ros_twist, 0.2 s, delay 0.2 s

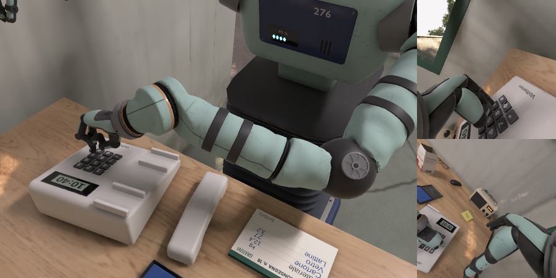R 497 -301 314, 0 0 -100, 100 0 0, 81, tips 13 -10 103, 18 89 104, 3 90 105. L 511 -241 60, 23 -28 -93, -13 94 -32, 0, tips 18 -37 68, 14 -40 105, 5 -37 63. Camera 797 179 513, -64 -38 -67, -53 85 3

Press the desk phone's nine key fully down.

right_twist: {linear: {x: 0.000, y: 0.000, z: 0.000}, angular: {x: 0.00, y: 0.00, z: 0.00}}
right_gripper: {position: 0.081}
right_thumb: {thumb_x: 0.000, thumb_y: 0.000, thumb_z: 0.000}
right_index: {index_x: 0.000, index_y: 0.000, index_z: 0.000}
right_middle: {middle_x: 0.000, middle_y: 0.000, middle_z: 0.000}
left_twist: {linear: {x: 0.006, y: 0.001, z: -0.024}, angular: {x: 0.00, y: 0.00, z: 0.00}}
left_gripper: {position: 0.000}
left_thumb: {thumb_x: 0.000, thumb_y: 0.000, thumb_z: 0.000}
left_index: {index_x: 0.000, index_y: 0.000, index_z: 0.000}
left_middle: {middle_x: 0.000, middle_y: 0.000, middle_z: 0.000}
